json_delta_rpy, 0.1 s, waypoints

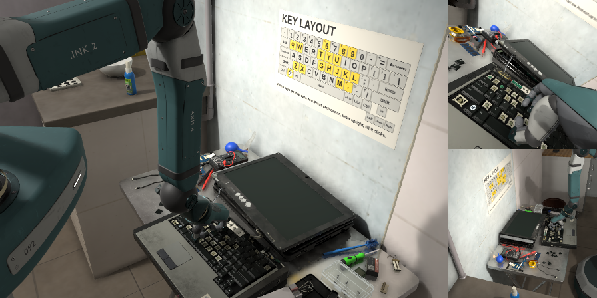R 316 369 33, -14 8 -99, 77 64 -6, 15, tips 17 26 106, 17 69 109, 6 43 74. Base. Camera 387 -313 695, -4 86 -51, 100 5 0

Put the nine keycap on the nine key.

{"arm": {"position": {"x": 0.9, "y": 0.6, "z": 0.9}, "rotation": {"roll": 0.5, "pitch": -0.1, "yaw": 0.1}, "grip": 0.15, "thumb": {"thumb_x": 0.4, "thumb_y": -0.1, "thumb_z": -0.1}, "index": {"index_x": 0.0, "index_y": -1.0, "index_z": -1.0}, "middle": {"middle_x": 0.0, "middle_y": 0.1, "middle_z": -0.7}}}
